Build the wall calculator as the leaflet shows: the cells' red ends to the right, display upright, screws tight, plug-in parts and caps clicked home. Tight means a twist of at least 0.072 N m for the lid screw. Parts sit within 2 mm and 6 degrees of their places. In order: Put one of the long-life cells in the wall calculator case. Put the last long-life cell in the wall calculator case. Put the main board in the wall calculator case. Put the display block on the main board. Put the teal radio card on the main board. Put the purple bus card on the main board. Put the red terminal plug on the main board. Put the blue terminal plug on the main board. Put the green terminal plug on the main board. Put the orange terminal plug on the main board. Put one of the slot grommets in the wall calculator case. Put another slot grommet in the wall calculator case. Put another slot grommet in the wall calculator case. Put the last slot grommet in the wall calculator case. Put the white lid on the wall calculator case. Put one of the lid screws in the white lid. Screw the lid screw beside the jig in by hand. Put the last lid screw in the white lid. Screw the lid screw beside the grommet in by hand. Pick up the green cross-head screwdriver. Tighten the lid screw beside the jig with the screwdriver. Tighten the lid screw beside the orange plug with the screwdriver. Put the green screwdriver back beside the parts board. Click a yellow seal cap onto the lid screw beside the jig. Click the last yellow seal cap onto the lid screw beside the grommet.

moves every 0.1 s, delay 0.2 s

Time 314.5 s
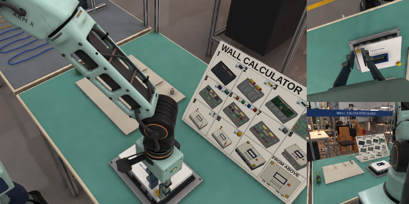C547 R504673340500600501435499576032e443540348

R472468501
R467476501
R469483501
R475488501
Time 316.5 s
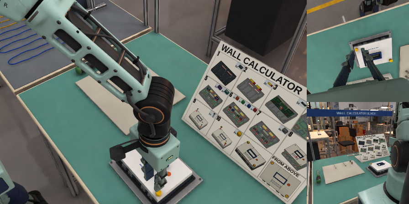C547 R502665340499600501436499576027e437536348

R501505500499501500500
hold
R500500500500500500500
hold
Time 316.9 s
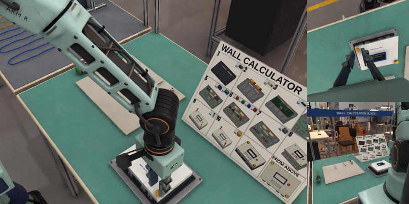C547 R504671340499600501436499577027e442539348

hold
hold
R500504500
R500509499500500499500
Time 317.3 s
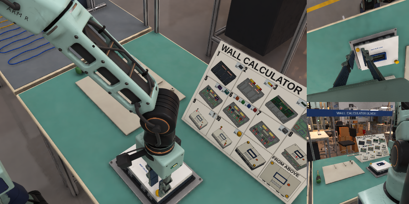C547 R504671340499600501436499577027e442539348

R500514499
R500515500
R500512500
R500508500
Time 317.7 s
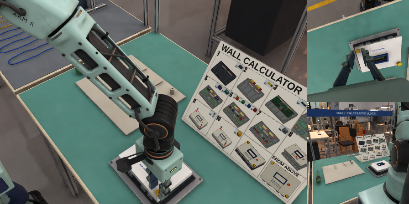C547 R504675340500600501436500577027e444541348

hold
hold
R500500501500500500481
hold
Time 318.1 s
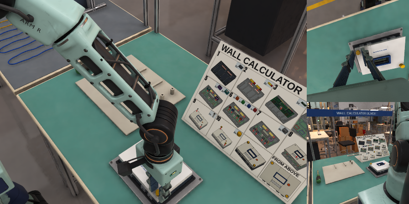C547 R504678340500600501436500577027e446542348

R500500500
hold
hold
hold
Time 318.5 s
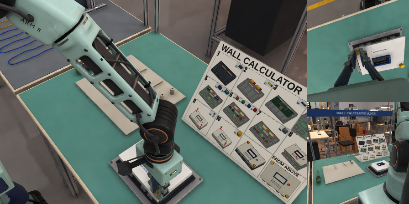C547 R504678340500600501436500577015e446542348

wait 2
R500496500
R501493501
R503490502
R505490504
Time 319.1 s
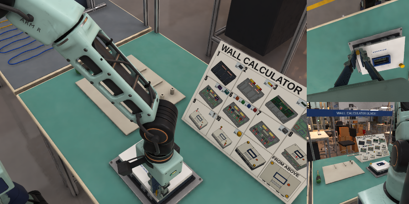C547 R504678340500600501436500577015e445542348

hold
R501500500
hold
hold
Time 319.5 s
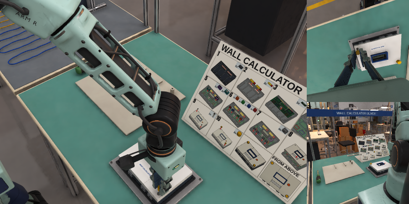C547 R505674341500600501436500577015e444541349

hold
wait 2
R498504499
R497507498
R497509498
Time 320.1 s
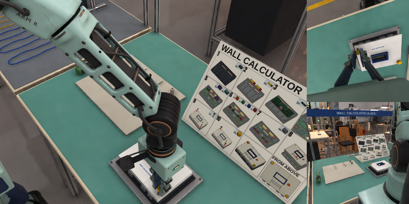C547 R505674341500600501436500577015e444541349

R498508498
R499507499
R500506500
R500506501
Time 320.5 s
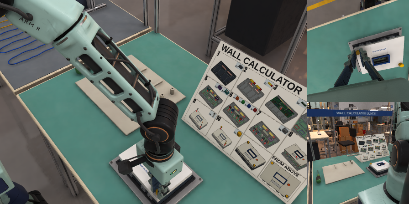C547 R504678340500600501436500577015e446542348

R500508501
hold
hold
hold
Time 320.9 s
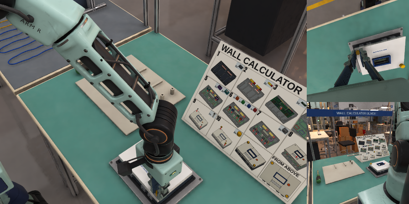C547 R504678340500600501436500577014e446543348

R500504500
R500502500500499500515
R500501500500499500506
hold
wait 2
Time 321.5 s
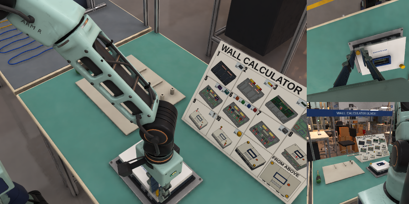C547 R504679340500600501435500576022e446543348

R500498501
R500494501500500500539
R499481500
R497469500
R490463500
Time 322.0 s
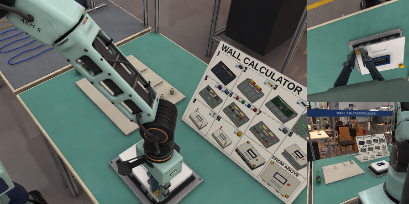C547 R504678340500600501435500576024e445542348

R482462500
R473468500
R466476501
R469483502
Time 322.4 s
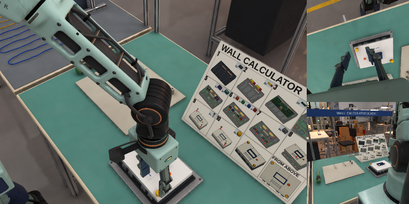C547 R500663340501600500435500576060e434534348

R474487501
R483492500
R490495500
hold
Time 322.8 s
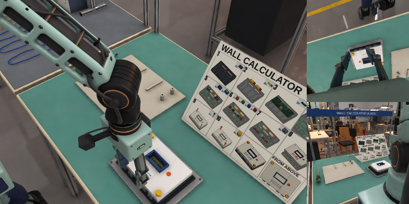C547 R487654340501600500435501576060e420526347

hold
R500500500
hold
hold
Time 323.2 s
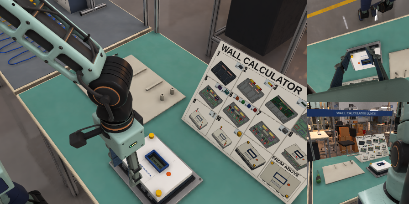C547 R484653340501600500435500576060e417525347

hold
hold
hold
hold
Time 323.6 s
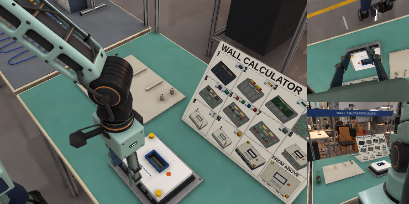C547 R484653340500600500435500576060e417525347

hold
hold
hold
hold
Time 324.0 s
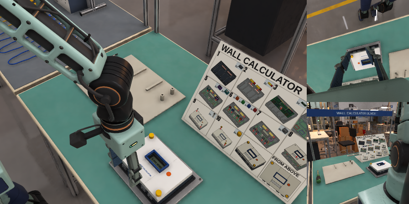C547 R484653340500600500435500576060e417525347

done
